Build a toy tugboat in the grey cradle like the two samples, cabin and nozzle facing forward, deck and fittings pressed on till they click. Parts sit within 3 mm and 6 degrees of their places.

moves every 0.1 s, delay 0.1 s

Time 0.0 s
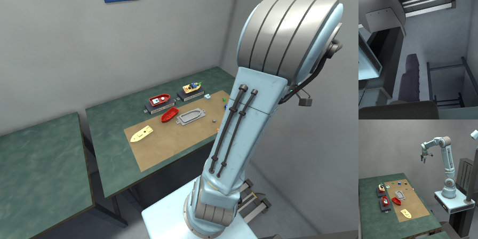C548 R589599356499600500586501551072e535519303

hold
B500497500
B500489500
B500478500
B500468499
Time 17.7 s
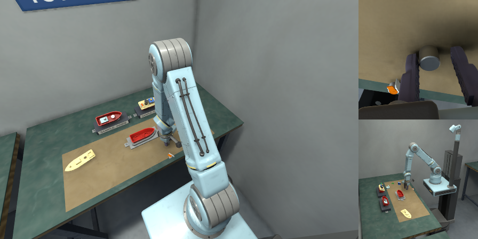C548 R482675360500600500549500587035e493545343

hold
hold
hold
hold
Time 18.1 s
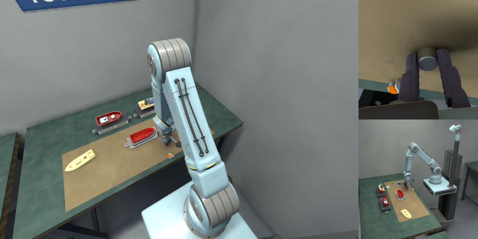C548 R482675360500600500549500587020e492545343

R500498500
R500491500
R499481500500501500500
R494470502500503500500
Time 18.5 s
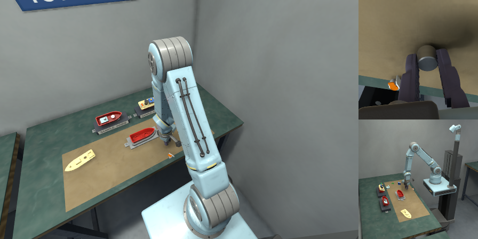C548 R482669360501600500550500587020e494542340

R487462505500505500500
R475466511500511500500
R463475516500517500500
R454489520499520500500
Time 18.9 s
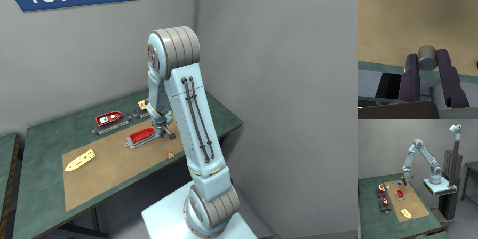C548 R469657365501600500566499575020e494536331

R452501521499520501500
R458516519500518500500
R465525515500516500500
R475524510501511500500
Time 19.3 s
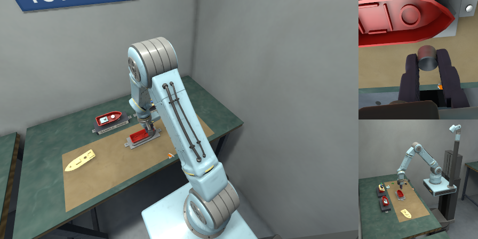C548 R452664373501600499583500555020e480545334

R485519507501507500500
R494510503
hold
hold
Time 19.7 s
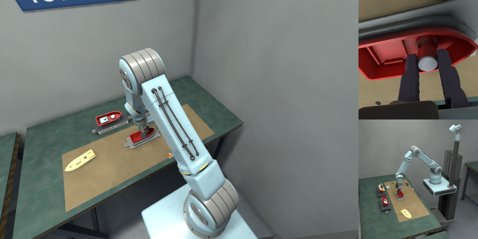C548 R449668374501600500586499552020e475550337

hold
R500502501500500501500
R501504501
R501505501500500501500
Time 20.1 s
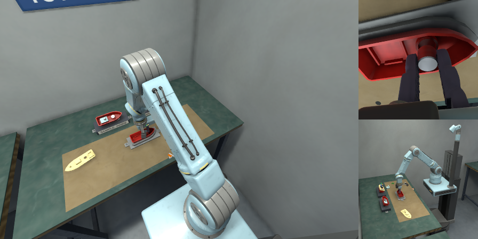C548 R449669374500600500586500552020e476550337

R500504500
R500505500
R500506500
R500506500
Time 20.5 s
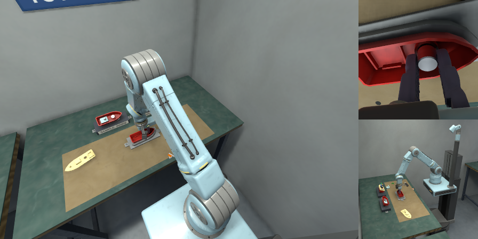C548 R449671374499600500585501552020e475552339

R500506500
hold
hold
R500501500500500500512
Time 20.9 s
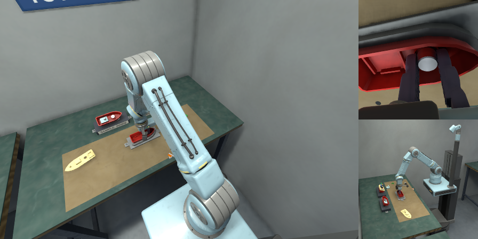C548 R449672374499600500586501552020e475553339

hold
hold
hold
hold
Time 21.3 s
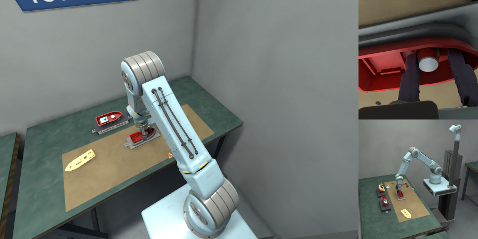C548 R449672374499600500585501552032e475553339

R499499500
R499497500
R499488500
R501480501
R507480509500503500500
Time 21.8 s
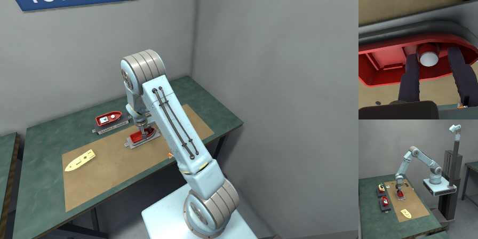C548 R449666375499600500586501551032e476550337

R514486521500507500500
R523492533500511500500
R528497540500513500500
R531500544500514500500
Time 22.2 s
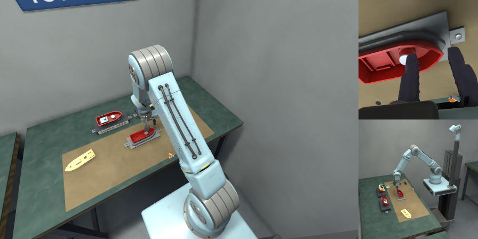C548 R458663387499600500592501538032e482550342

R531501544500514499500
R531501543500514499500
R529503542500513500500
R522503532500510500500
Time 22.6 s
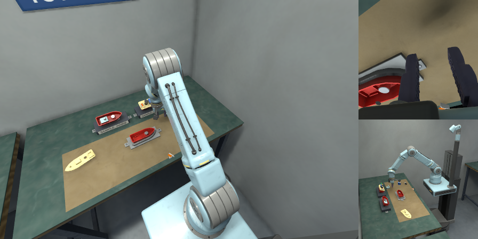C548 R471664406500600500598500518032e488556351

R515503521500507500500
R508502510
R503501503
hold
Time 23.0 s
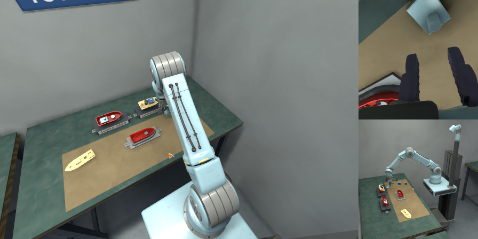C548 R475665412500600500599500512032e490559354

hold
R502501508500501500493
R504502515
R505508518
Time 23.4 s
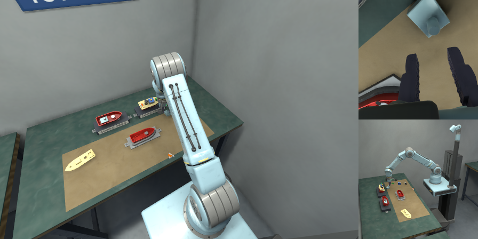C548 R476666416500600500599500511025e491561356

R505512516
R505514510
R504513504
R502508500
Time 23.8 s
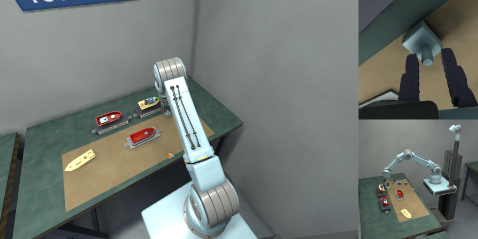C548 R478671420500600500599500512025e491567360

hold
hold
hold
R500500500500501500475
hold
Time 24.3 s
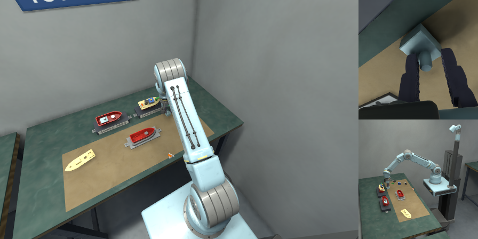C548 R478672420500600500599500511025e491567360

R500500500500500500500
hold
hold
hold
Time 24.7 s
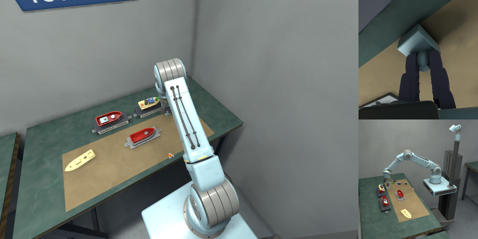C548 R478672420500600500599500511012e491567360

R500498500
R500491500
R499482499500499500500
R496470495500496500500
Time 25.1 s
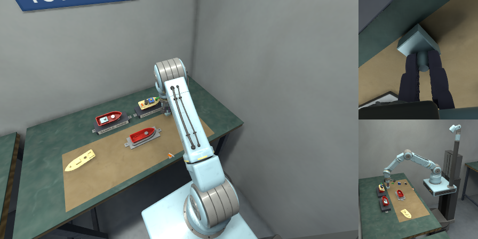C548 R478669420500600500599500511011e492565359

R493460490500492500500
R489455485500487500500
R486456481500484500500
R482460475500480500500
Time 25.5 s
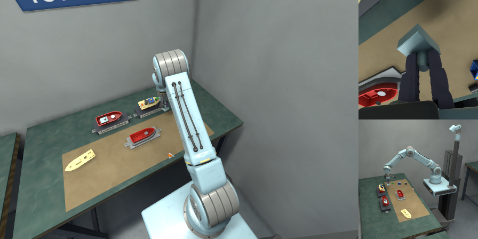C548 R474652415500600500597500526011e493552350

R478465469499475500500
R474474464499471499500
R472483462500468499500
R470491459500466500500
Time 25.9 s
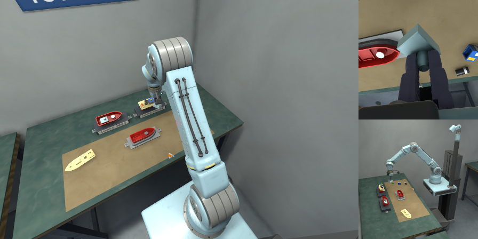C548 R463638399500600500575500566011e493542338

R470499459499466500500
R472511460499468500500
R473522462500470500500
R477531468500474500500
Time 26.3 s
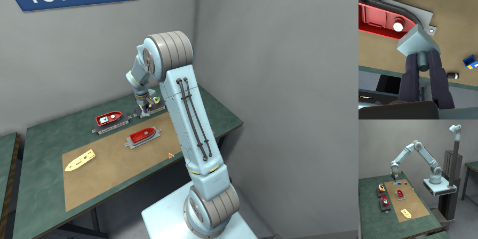C548 R452640383501600500540500591011e490539334

R479538471500477500500
R483540476500480501500
R486538480500484501500
R491530486500489500500
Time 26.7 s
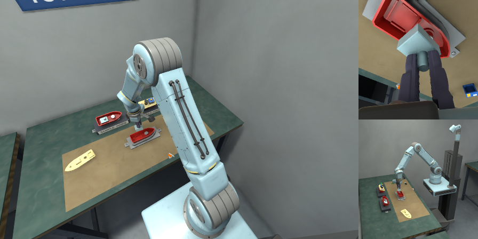C548 R444656371500600500507500600011e483545337

R494521491500493500500
R497511496
hold
R500500500500500500500
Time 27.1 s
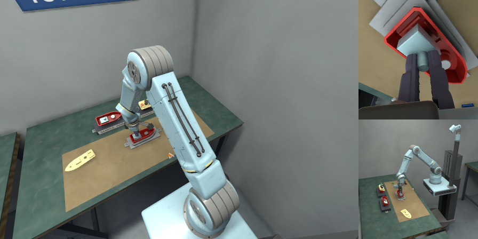C548 R441664368500600500499500600011e480548338

hold
R501500500
R502502501
R502504502500499499500
R501505501
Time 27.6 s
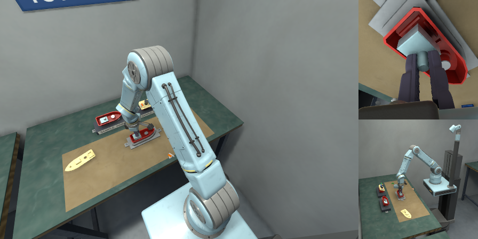C548 R442665368501600500498500600011e480549339

R500504500
R501504500
R500505500
R500506500
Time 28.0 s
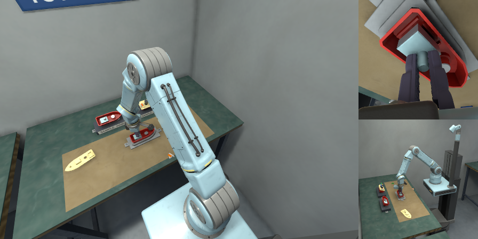C548 R442667368501600500498500600011e479550340

R500506500
R500504500
R500502500
hold
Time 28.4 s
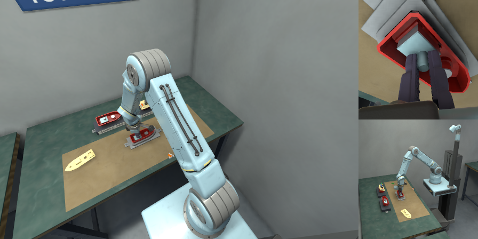C548 R442669368501600500498500600011e478551340

hold
R500501500500500500510
R500501500500500500507
hold
hold
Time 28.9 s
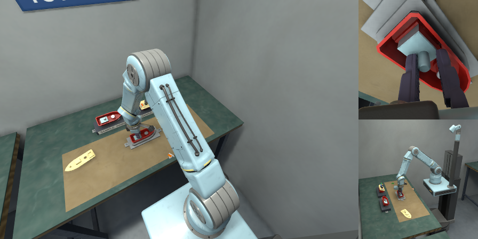C548 R442669368501600500498500600018e479551340

hold
R500499499
R500493498
R500484499
R496479498500499500500
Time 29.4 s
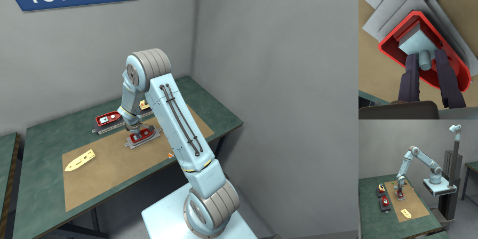C548 R442667368501600500497500600018e480549339

R488481495500496500500
R476489489500492500500
R465498484500487500500
R458503480500484500500
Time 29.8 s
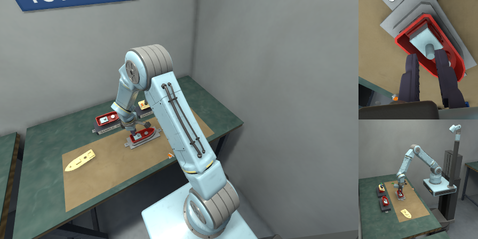C548 R434660365500600500489500599018e477548335

R453505478500483500500
R450505476500483500500
R451505477500483500500
R451504477500482501500
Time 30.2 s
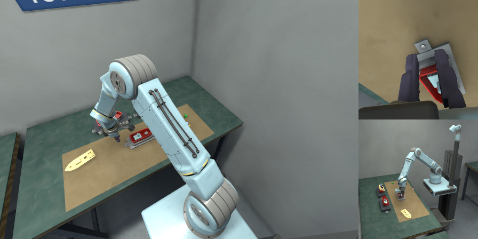C548 R414662355501600500464500593018e465555332

R450504476500482501500
R452505477500482500500
R453505478500483500500
R461504482500486500500
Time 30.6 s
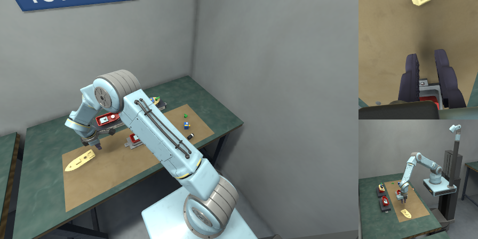C548 R390664344501600500437501578018e453564328

R471502486500489501500
R483501492500494501500
R493500497
hold
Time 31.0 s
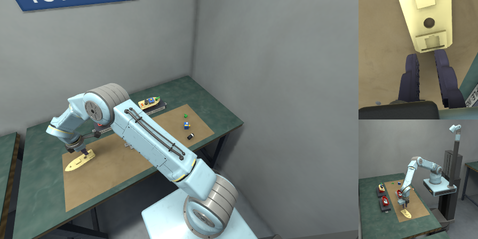C548 R382665340500600500429500571018e448569326

R500500500500500500500
hold
hold
R496503496500500500517
R491506491
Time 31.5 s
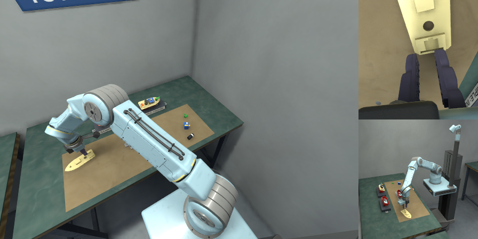C548 R381665339500600500429500571020e448570326

R485509486500499500500
R482511484
R484515485
R488516489
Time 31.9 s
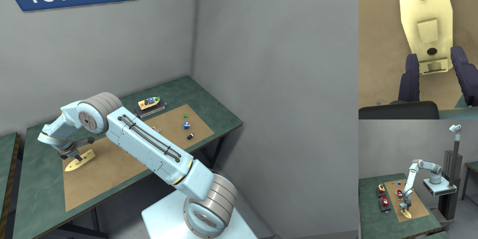C548 R374670333500600500429500570035e442576322

R493515496
R496512500
R498507501
hold
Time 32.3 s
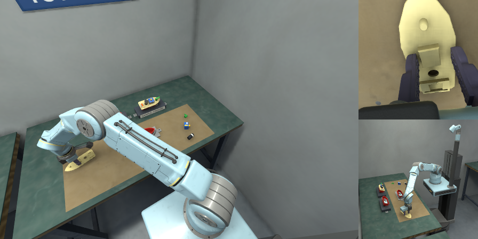C548 R372675332500600500429500570035e440580322

hold
hold
R501500500500499500465
hold
R500500500500500500500
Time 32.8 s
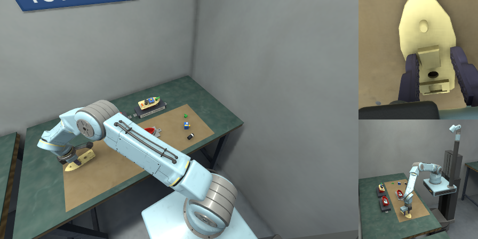C548 R372675332500600500428500570022e440580322

hold
hold
hold
hold
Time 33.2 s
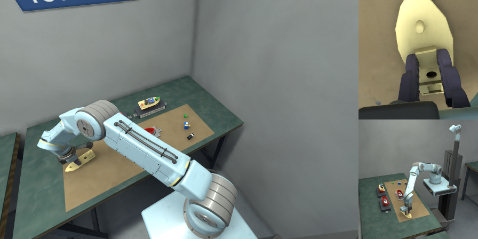C548 R372675332500600500428500570020e440580322

hold
R500495500
R501487501
R505477502500506500500
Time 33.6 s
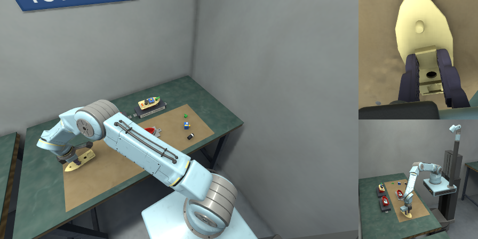C548 R372673332500600500428500570020e440579322

R511468504500515500500
R518467507500524500500
R524472510500532500500
R528480511500537500500
